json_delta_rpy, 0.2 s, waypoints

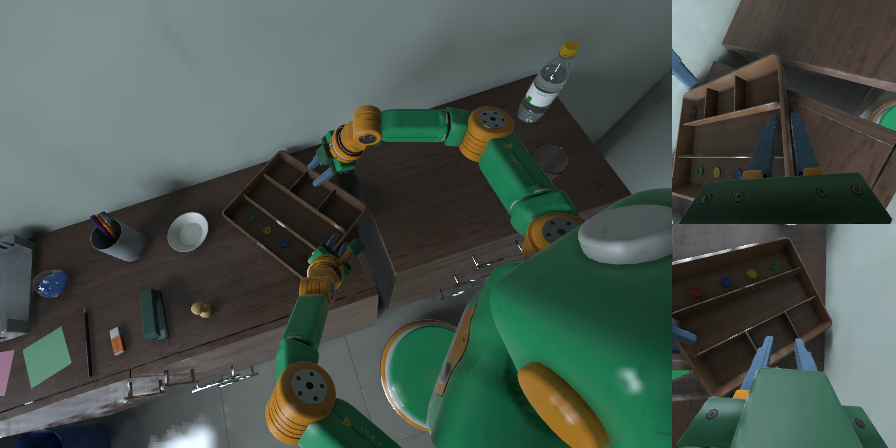R 526 -237 108, 53 17 -83, 66 -69 28, 31. L 415 -132 30, 21 -63 -75, -90 17 -40, 19. Camera 232 66 784, 26 -29 -92, -88 -46 -10

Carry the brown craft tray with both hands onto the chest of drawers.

{"right": {"position": {"x": 0.0, "y": 0.1, "z": 0.0}, "rotation": {"roll": 0.1, "pitch": 0.0, "yaw": -0.1}}, "left": {"position": {"x": -0.2, "y": -0.3, "z": 0.1}, "grip": 0.22}}
